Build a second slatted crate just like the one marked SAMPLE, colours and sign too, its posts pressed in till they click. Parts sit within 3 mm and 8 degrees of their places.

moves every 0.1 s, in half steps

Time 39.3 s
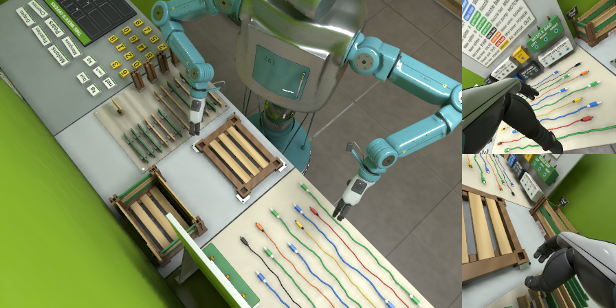C568 R471850420496600493475492404040t515519624i524574625m507575626e446800509 L596815333500600500550500586096t515512623i521394624m504394625e672756388

R416472562503470498500
R428462571502468499500
R437458577503468501500
R441458577504466500500
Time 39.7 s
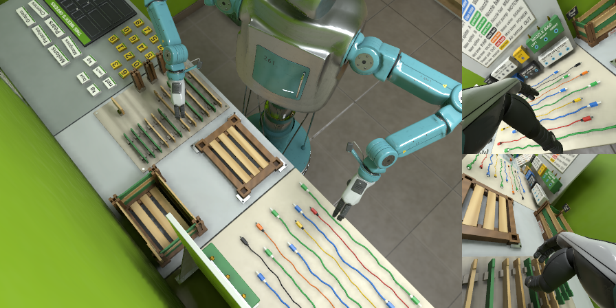C568 R456842435498600494498494400040t515519624i524574625m507575626e438767523 L596815334500600500550500586096t515512623i521394624m504394625e672756388

R443462576503466498500
R451472558502474499500e509376495
R457484537500484500500e501392462
R466492525503488501500
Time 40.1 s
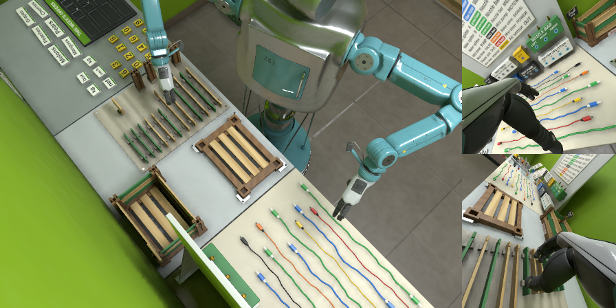C568 R446836446499600495515495401040t515519624i524574625m507575626e439740523 L596815334500600500550500586096t515512623i521394624m504394625e672756388

R469492518503488501500
R472494519502486499500
R461492528502480499500
R440488548502472499500
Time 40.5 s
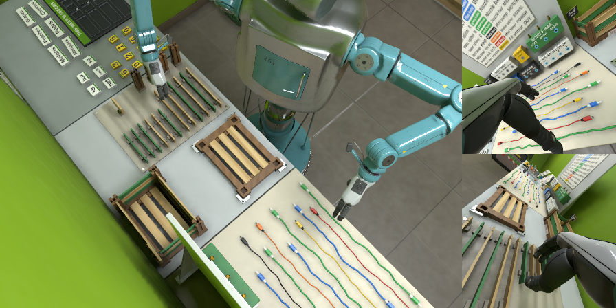C568 R438834451499600496528497404040t515519624i524574625m507575626e439722500 L596815333500600500550500586096t515512623i521394624m504394625e672756388

R422484561502466499500
R416484566504464500500e496504463
R414488567504462500500e488522484
R416492566504462500500
